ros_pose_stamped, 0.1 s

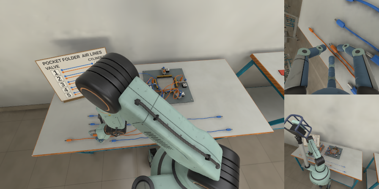R 188 482 833, 2 71 -70, -2 -70 -71, 33, tips 0 -25 147, 21 13 147, -21 12 147. Base. Head -5 60. Camera 36 204 1551, 50 -4 -87, -9 -100 0
pose: {position: {x: 0.1877, y: 0.4817, z: 0.8333}, orientation: {x: -0.923, y: 0.015, z: -0.006, w: 0.384}}
gripper: {position: 0.0333}
thumb: {thumb_x: 0.0000, thumb_y: -0.0245, thumb_z: 0.1469}
index: {index_x: 0.0211, index_y: 0.0126, index_z: 0.1466}
middle: {middle_x: -0.0214, middle_y: 0.0125, middle_z: 0.1468}
base: {forward: 0.0000, left: 0.0000, turn_left: 0.000}
head: {pan: -0.087, tilt: 1.046}

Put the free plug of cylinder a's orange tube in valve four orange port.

pose: {position: {x: 0.1884, y: 0.4896, z: 0.8243}, orientation: {x: -0.923, y: 0.016, z: -0.008, w: 0.385}}
gripper: {position: 0.0143}
thumb: {thumb_x: 0.0000, thumb_y: -0.0115, thumb_z: 0.1469}
index: {index_x: 0.0111, index_y: 0.0066, index_z: 0.1466}
middle: {middle_x: -0.0104, middle_y: 0.0065, middle_z: 0.1468}
base: {forward: 0.0000, left: 0.0002, turn_left: 0.000}
